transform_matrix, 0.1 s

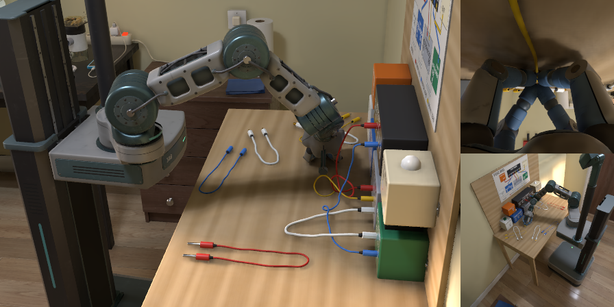R 528 231 801, -8 73 -68, -77 39 51, 3, tips 0 -14 152, 13 0 153, 0 8 150, -8 0 150. Base. Camera 676 -1212 1551, -24 85 -47, 97 25 -5
matrix: -0.637 -0.767 -0.085 0.528 -0.564 0.388 0.729 0.231 -0.526 0.512 -0.679 0.801; gripper: 0.003; thumb: 0.000 -0.014 0.152; index: 0.013 0.000 0.153; middle: 0.000 0.008 0.150; ring: -0.008 0.000 0.150
base: 0.000 0.000 0.000

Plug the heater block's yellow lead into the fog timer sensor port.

matrix: -0.640 -0.763 -0.087 0.527 -0.565 0.391 0.726 0.231 -0.520 0.514 -0.682 0.798; gripper: 0.000; thumb: 0.000 0.008 0.138; index: -0.023 0.000 0.124; middle: 0.000 -0.021 0.126; ring: 0.021 0.000 0.126
